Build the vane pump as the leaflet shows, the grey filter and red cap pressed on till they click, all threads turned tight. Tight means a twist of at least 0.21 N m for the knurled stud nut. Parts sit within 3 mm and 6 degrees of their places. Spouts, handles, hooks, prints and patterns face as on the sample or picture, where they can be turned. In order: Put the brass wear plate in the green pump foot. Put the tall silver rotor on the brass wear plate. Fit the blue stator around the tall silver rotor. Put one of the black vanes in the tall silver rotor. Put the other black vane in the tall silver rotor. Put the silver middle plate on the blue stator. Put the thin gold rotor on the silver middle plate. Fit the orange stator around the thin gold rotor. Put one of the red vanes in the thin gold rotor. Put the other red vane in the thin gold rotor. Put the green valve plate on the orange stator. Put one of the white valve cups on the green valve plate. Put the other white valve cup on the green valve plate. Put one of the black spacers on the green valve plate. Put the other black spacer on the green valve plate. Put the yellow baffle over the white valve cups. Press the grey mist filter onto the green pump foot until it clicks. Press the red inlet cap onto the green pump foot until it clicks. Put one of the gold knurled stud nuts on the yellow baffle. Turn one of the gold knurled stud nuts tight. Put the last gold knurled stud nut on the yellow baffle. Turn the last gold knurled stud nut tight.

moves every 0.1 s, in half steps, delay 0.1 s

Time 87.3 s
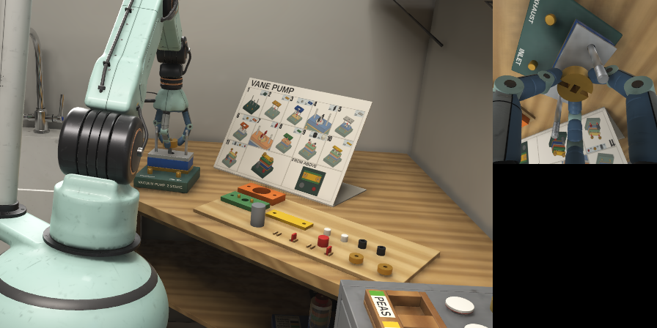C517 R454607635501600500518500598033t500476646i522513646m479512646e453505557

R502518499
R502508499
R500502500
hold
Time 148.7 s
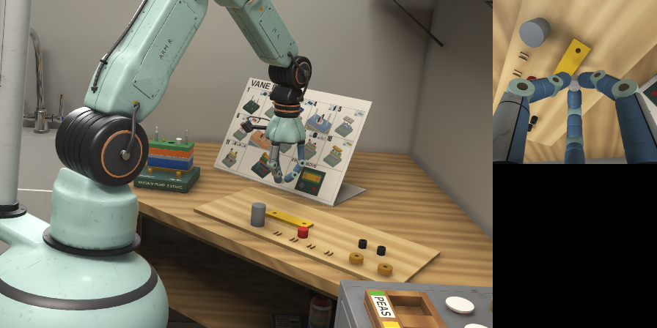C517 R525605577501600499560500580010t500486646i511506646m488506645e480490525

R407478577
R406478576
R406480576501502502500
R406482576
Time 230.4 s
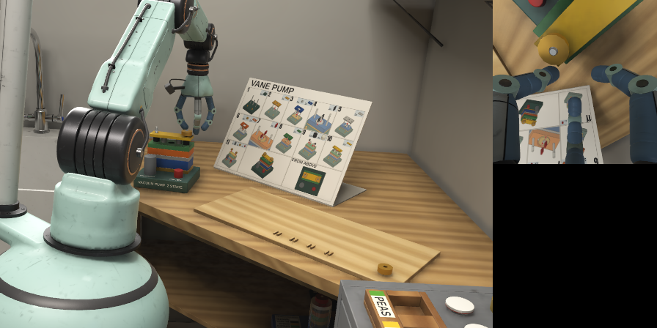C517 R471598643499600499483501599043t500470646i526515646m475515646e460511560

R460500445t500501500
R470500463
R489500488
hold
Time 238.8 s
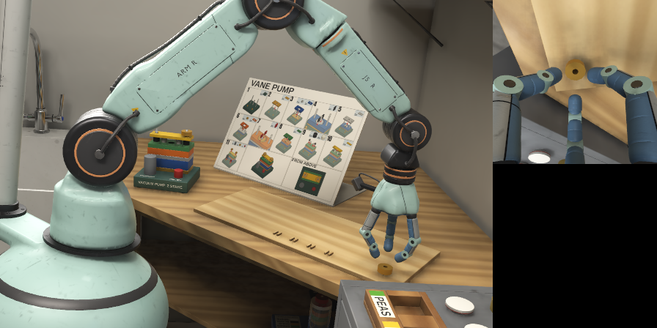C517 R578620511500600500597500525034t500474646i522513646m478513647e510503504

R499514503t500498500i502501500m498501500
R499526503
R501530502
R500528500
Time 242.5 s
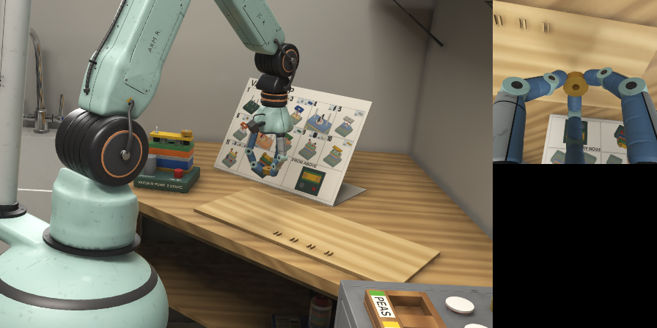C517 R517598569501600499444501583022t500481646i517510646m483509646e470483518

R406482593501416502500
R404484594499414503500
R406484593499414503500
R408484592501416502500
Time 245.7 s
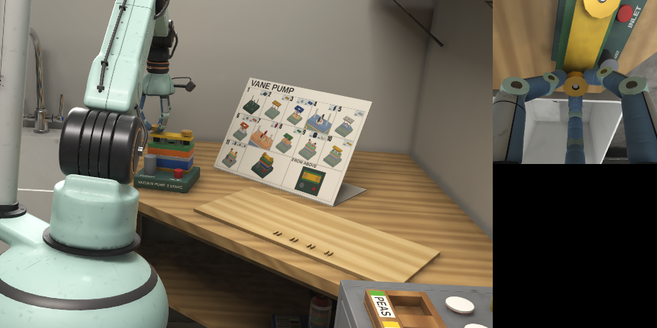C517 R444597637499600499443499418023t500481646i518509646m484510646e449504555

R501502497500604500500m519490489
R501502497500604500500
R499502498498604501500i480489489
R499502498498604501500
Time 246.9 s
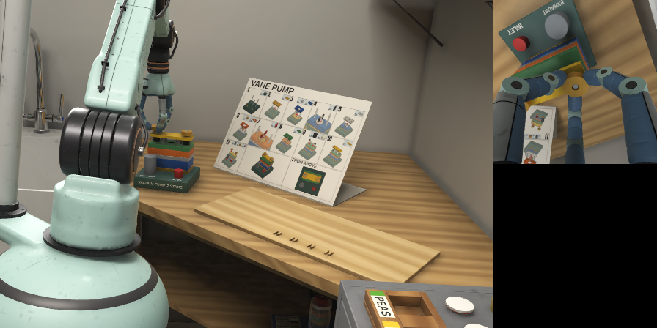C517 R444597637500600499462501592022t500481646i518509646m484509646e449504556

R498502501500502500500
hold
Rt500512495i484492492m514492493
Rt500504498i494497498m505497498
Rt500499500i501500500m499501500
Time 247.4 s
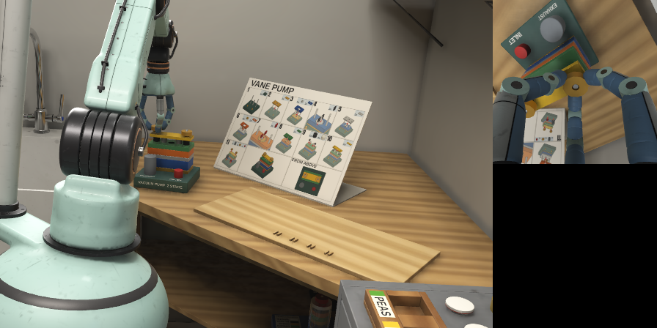C517 R444597636500600499469501595022t500481646i518510646m483509646e448504556

Rt500497500i503502500m498502500
Rt500495500i504502500m496502500
Rt500490500i508505500m492505500
Ri506504500
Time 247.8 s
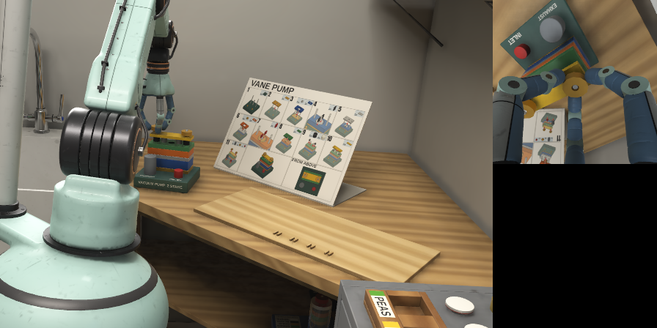C517 R444597637500600499469501595031t500476646i521511646m480511646e448504556

Rt500495500
R499498503t500499500m498501500
R496498515
R487498528
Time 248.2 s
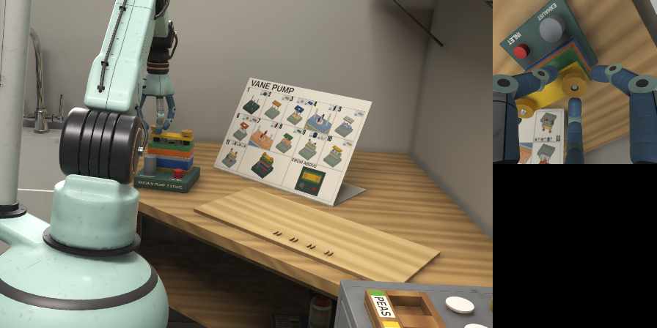C517 R444597637500600499469501595044t500470646i526515646m474515646e448504556

R466498521
R447500511
R455500516t500507499i500500501
R480502528t500505499
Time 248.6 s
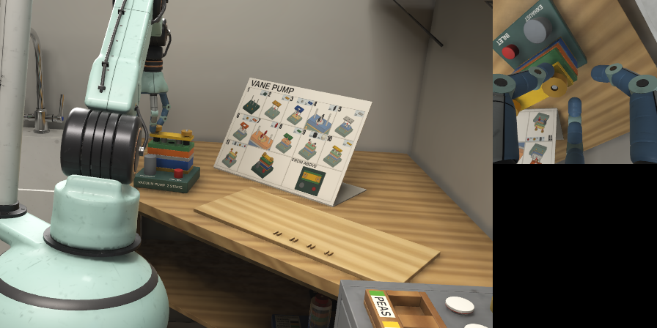C517 R438597640500600499469501595046t500466647i526515646m474515646e445507559

R518502534t500501500
R546500532
R560500520
R567502503
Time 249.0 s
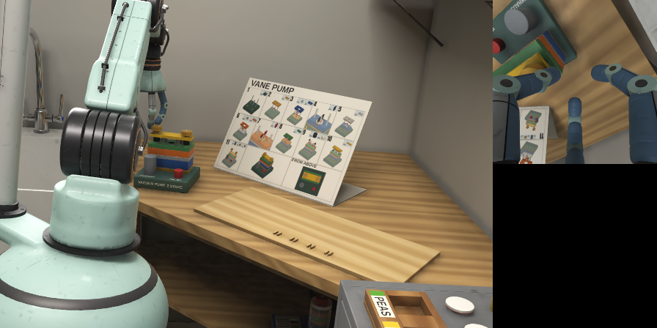C517 R440597648500600499469501595040t500476645i526515647m474515646e447514564

R548502485t500493502
R518500473
R482500466t500499500
R456500467
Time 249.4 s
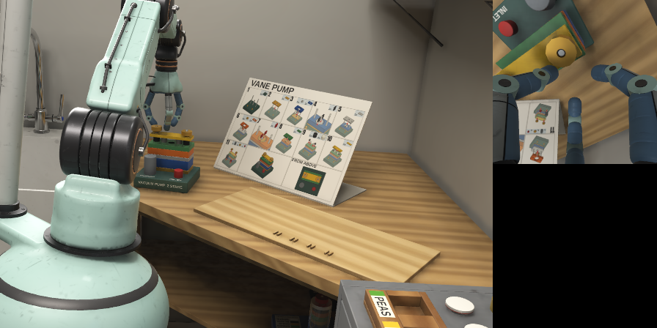C517 R448597645500600499469501595044t500469647i526515647m474515646e450512562

R442498479t500501500
R432500496t500505499
R450500515t500508498
R480502528t500505499
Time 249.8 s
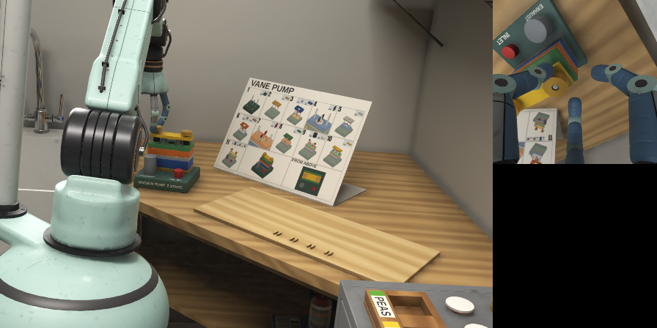C517 R438597640500600499468501595046t500467647i526515647m474515646e445507559

R518502534t500501500
R547500533
R561500522t500499500
R567502506t500494501
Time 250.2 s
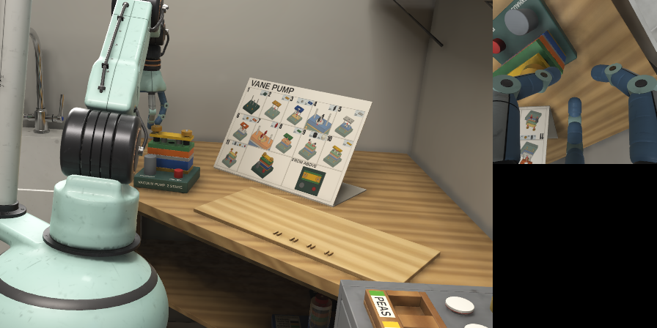C517 R440597648500600499469501595040t500476645i526515647m474515646e447514564

R549502486t500492502
R519500470t500496501
R482498466t500500501
R454500468t500501500
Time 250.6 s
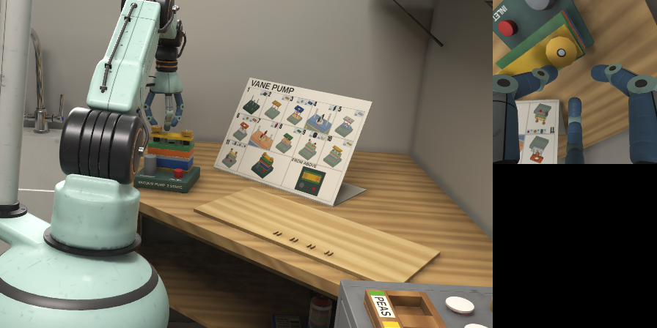C517 R448597644500600499469501595045t500469647i526515647m474515646e449510560

R440500480
R433500494t500505499
R450502515t500508498
R480502528
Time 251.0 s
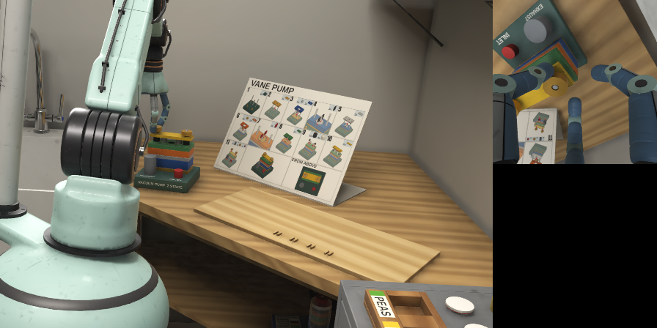C517 R438597640500600499468501595046t500466647i526515647m474515646e445507559

R518502534t500501500
R546500532
R558500521
R567502506t500494501
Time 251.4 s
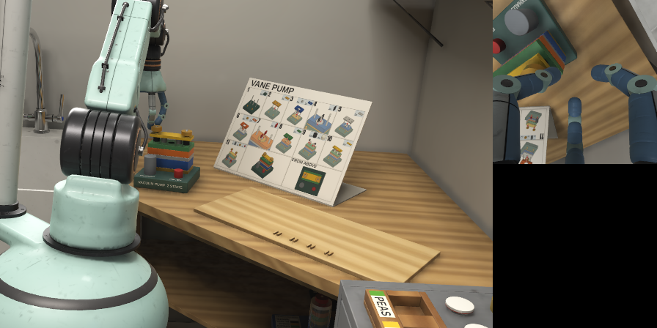C517 R438597647500600499469501595040t500475645i526515647m474515646e445513563

R550502485t500492502
R520500472t500496501
R482498466t500499500
R454500468t500501500
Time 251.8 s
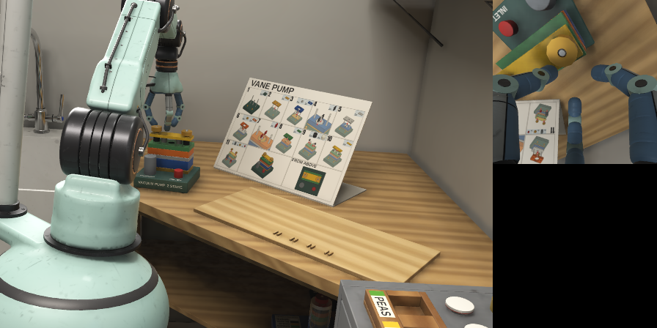C517 R449597645500600499469501595044t500469647i526515647m474515646e450511562

R440500480
R433500494t500505499
R450500515t500508498
R480502528
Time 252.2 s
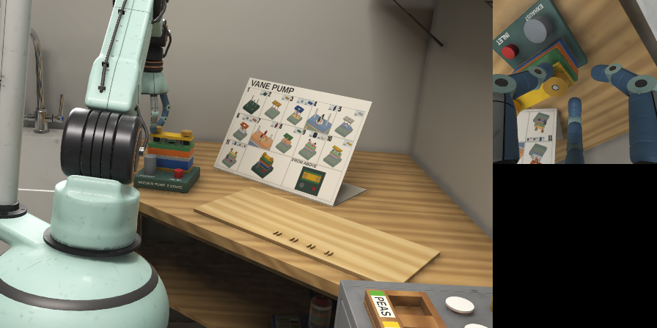C517 R438597640500600499468501595046t500467647i526515647m474515646e445507559

R518502534t500501500
R545500535
R559500523
R567502506t500495501
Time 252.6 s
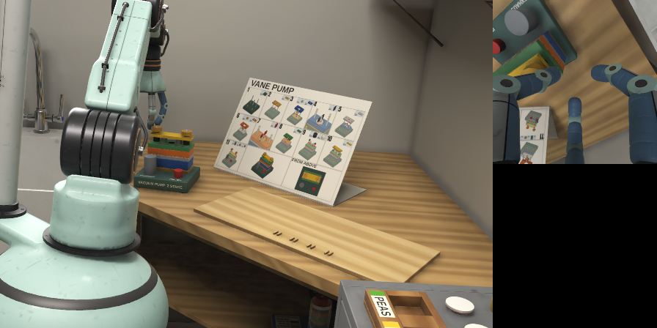C517 R440597648500600499469501595040t500475645i526515647m474515646e447514564

R550502485t500493502
R520500472t500496501
R482498466t500499500
R454500468t500501500
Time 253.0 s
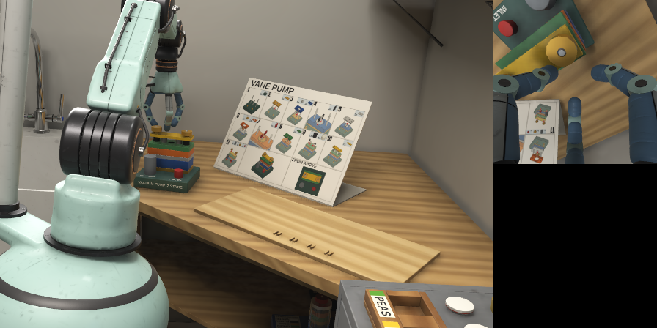C517 R449597645500600499469501595044t500469647i526515647m474515646e450512562

R439500478
R432500493
R450500515t500508498
R481502530
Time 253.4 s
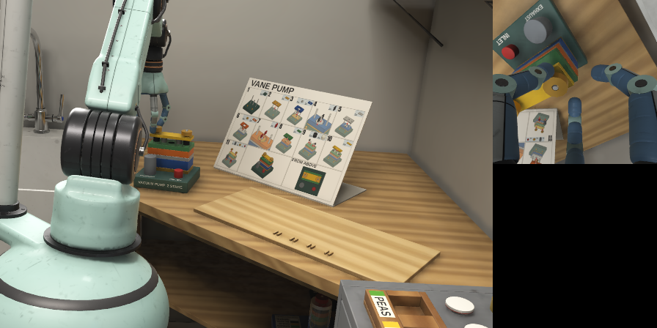C517 R436597641500600499468501595045t500469647i526515647m474515646e444508559

R519502535t500501500
R546500532t500499500
R560500520
R567502506
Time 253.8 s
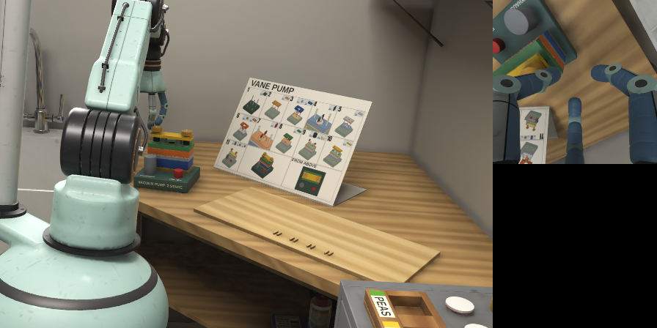C517 R440597648500600499469501595040t500476645i526515647m474515646e447514564

R549502486t500493502
R518500469
R487500449t500499500
R468502439
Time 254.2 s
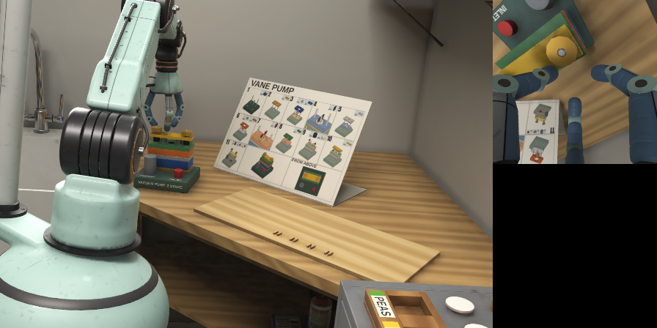C517 R449597645500600499469501595044t500469647i526515647m474515646e450511562

R475502456t500501500
hold
hold
hold
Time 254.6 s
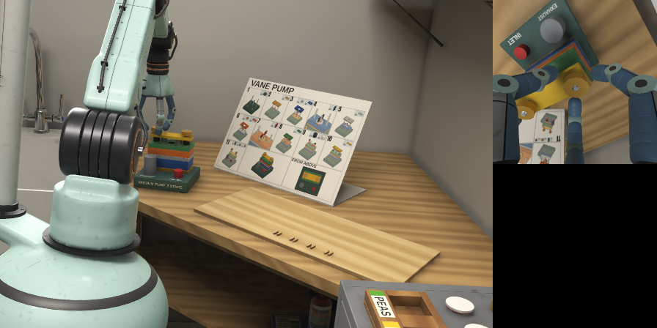C517 R444598636500600499469501595044t500470646i526515647m474515646e448504555

R494498516
R486494529
R464498522
R447500511
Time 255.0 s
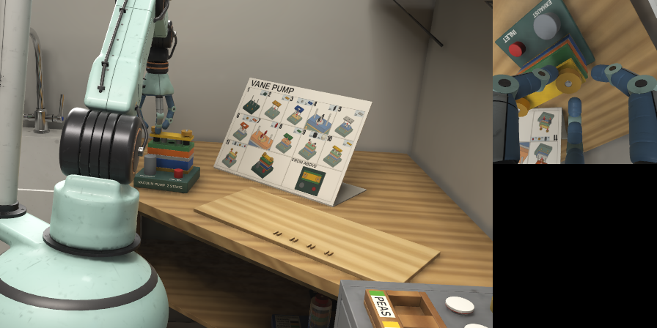C517 R443597639500600499469501595045t500468647i526515647m474515646e448506558

R458500516t500506498
R482500527t500504499
R518502534t500501500
R544500533
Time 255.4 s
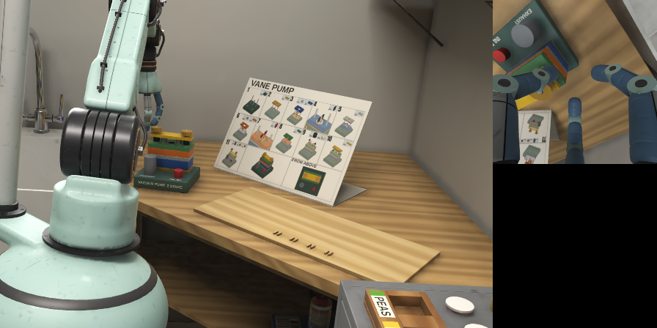C517 R435597644500600499469501595043t500471646i526515647m474515646e444512562

R560500520
R565502504t500495501
R550502485t500493502
R518500473
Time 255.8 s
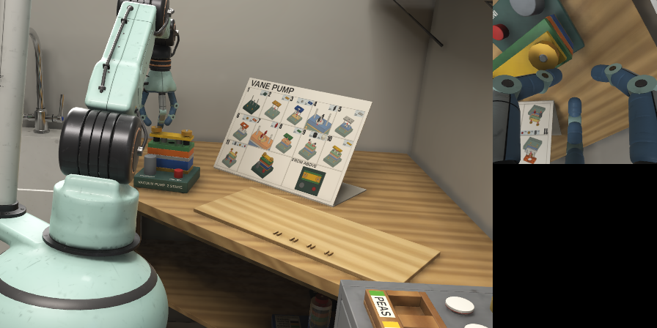C517 R447597648500600499469501595043t500471646i526515647m474515646e449513563

R482498466t500499500
R454500468t500501500
R440500480
R433500494
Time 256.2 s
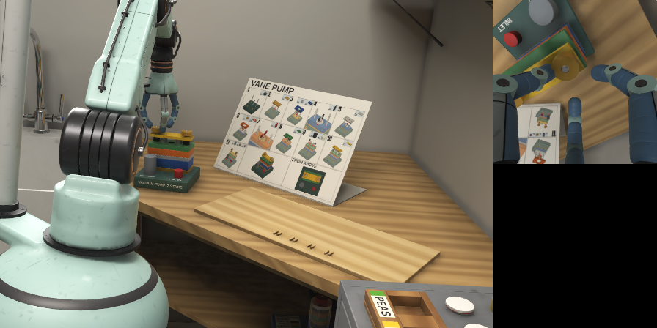C517 R443597641500600499468501595048t500464648i526515647m474515646e447507559

R450500515t500508498
R480502528t500506498
R520502533t500501499
R546500532t500499500
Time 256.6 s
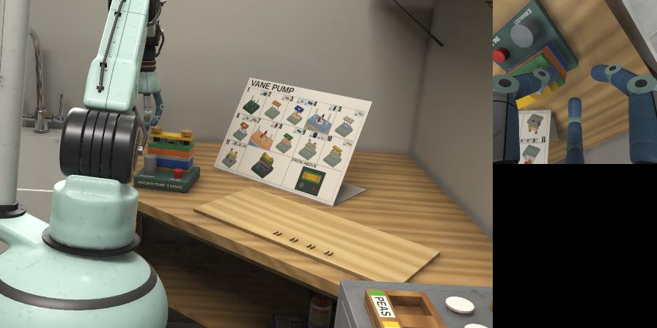C517 R435597643500600499469501595043t500471646i526515647m474515646e444510561

R558500521
R565502504t500495502
R549502486t500493503
R518500473
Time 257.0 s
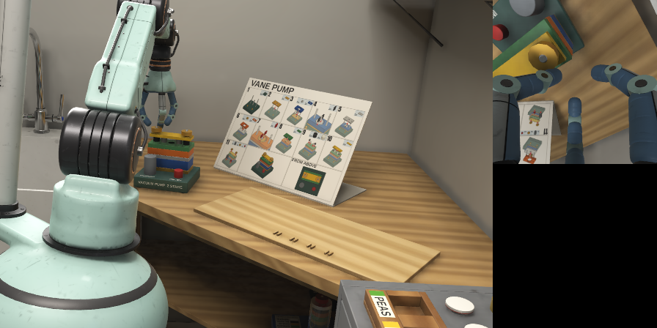C517 R446597648500600499469501595042t500472646i526515647m474515646e448514564

R482498466t500499500
R456500467t500501499
R440500480
R433500494t500505499
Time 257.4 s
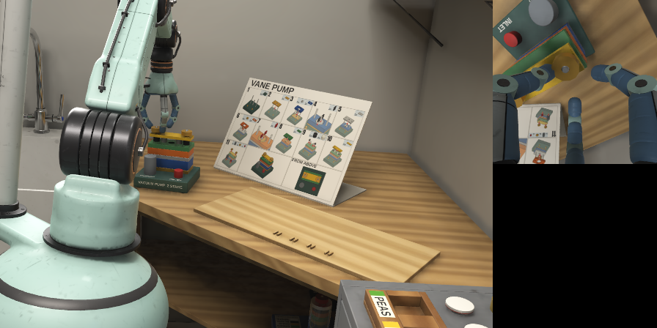C517 R445597641500600499469501595047t500465647i526515647m474515646e448508559

R450500515t500508498
R481502530t500505499
R518502534t500501500
R546500532
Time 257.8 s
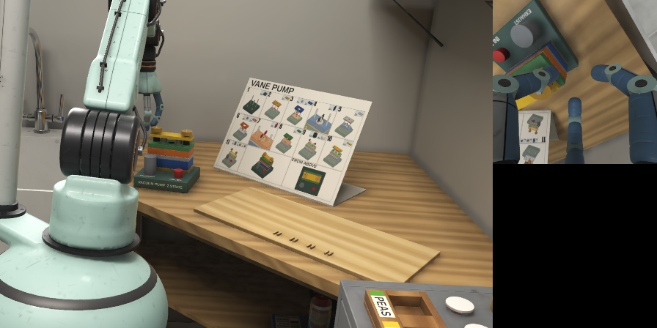C517 R435597643500600499469501595043t500471646i526515647m474515646e444510561

R561500522
R567502506t500495501
R549502486t500493502
R517500472
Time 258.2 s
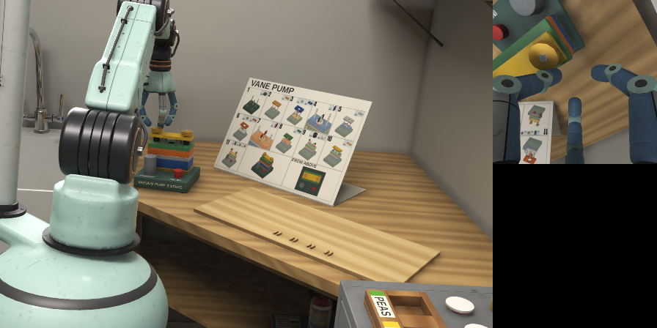C517 R447598648500600499469501595043t500471646i526515647m474515646e449514563

R482498466t500499500
R454498468t500501500
R440500480
R431500494t500505499
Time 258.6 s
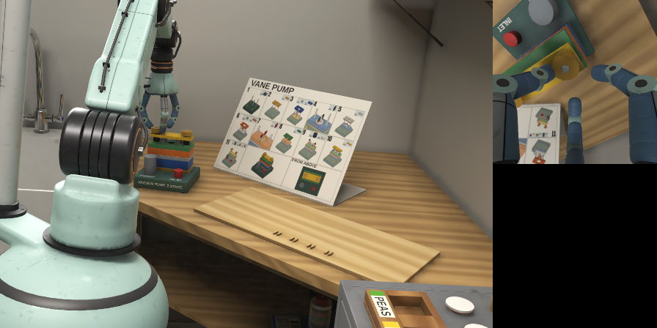C517 R444597641500600499468501595048t500464648i526515647m474515646e447507559

R447500514t500509498
R480502528
R521502534t500501500
R545500535t500499500
